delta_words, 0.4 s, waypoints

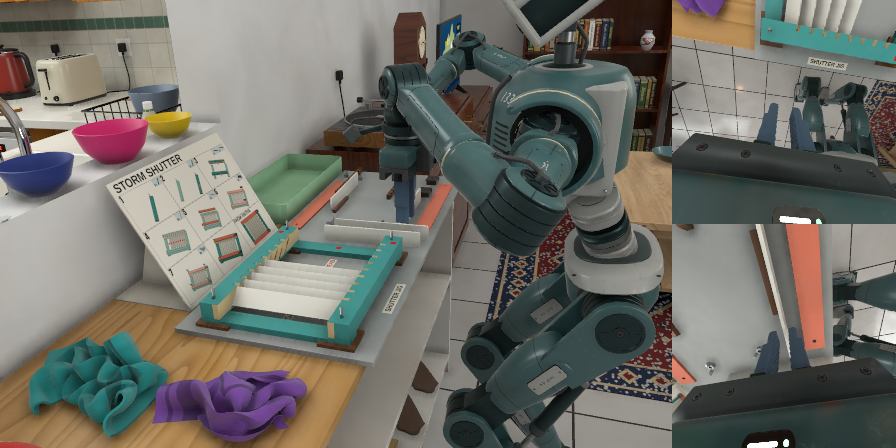R 157 529 1424, 0 100 0, 94 0 -34, 15. L 95 363 894, 0 100 0, 41 0 91, 18. Base. Camera 616, -2 39 92, 100 5 0

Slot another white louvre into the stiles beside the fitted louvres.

R right 1 down 39 away 2 tipaway 0 L right 0 B500500500
